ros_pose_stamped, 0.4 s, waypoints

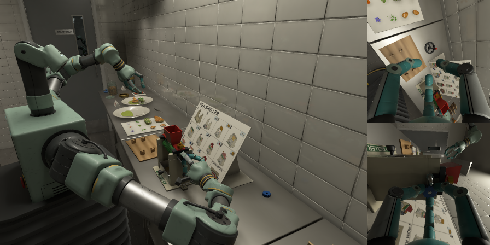R 458 -148 137, 23 97 6, 46 -16 88, 21, tips 0 -16 144, 17 10 146, -16 12 144. L 527 329 329, 56 -11 -82, 83 -2 56, 36, tips 0 26 147, 22 -13 147, -22 -13 146. Base. Camera -62 -783 618, 58 72 -37, 77 -63 -2
right_pose: {position: {x: 0.4584, y: -0.1482, z: 0.1371}, orientation: {x: -0.244, y: -0.641, z: -0.721, w: 0.099}}
right_gripper: {position: 0.0212}
right_thumb: {thumb_x: 0.0000, thumb_y: -0.0164, thumb_z: 0.1443}
right_index: {index_x: 0.0170, index_y: 0.0103, index_z: 0.1456}
right_middle: {middle_x: -0.0157, middle_y: 0.0117, middle_z: 0.1444}
left_pose: {position: {x: 0.5271, y: 0.3294, z: 0.3287}, orientation: {x: 0.692, y: 0.658, z: 0.173, w: 0.242}}
left_gripper: {position: 0.0356}
left_thumb: {thumb_x: 0.0000, thumb_y: 0.0259, thumb_z: 0.1468}
left_index: {index_x: 0.0224, index_y: -0.0129, index_z: 0.1469}
left_middle: {middle_x: -0.0223, middle_y: -0.0127, middle_z: 0.1464}
base: {forward: 0.0000, left: 0.0000, turn_left: 0.000}

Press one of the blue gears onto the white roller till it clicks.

right_pose: {position: {x: 0.4568, y: -0.1516, z: 0.1372}, orientation: {x: -0.243, y: -0.640, z: -0.722, w: 0.099}}
right_gripper: {position: 0.0067}
right_thumb: {thumb_x: 0.0000, thumb_y: 0.0050, thumb_z: 0.1328}
right_index: {index_x: -0.0119, index_y: -0.0069, index_z: 0.1258}
right_middle: {middle_x: 0.0120, middle_y: -0.0065, middle_z: 0.1259}
left_pose: {position: {x: 0.5270, y: 0.3305, z: 0.3285}, orientation: {x: 0.692, y: 0.658, z: 0.172, w: 0.243}}
left_thumb: {thumb_x: 0.0000, thumb_y: 0.0251, thumb_z: 0.1469}
left_index: {index_x: 0.0225, index_y: -0.0129, index_z: 0.1468}
left_middle: {middle_x: -0.0224, middle_y: -0.0126, middle_z: 0.1463}
base: {forward: 0.0000, left: 0.0001, turn_left: 0.000}
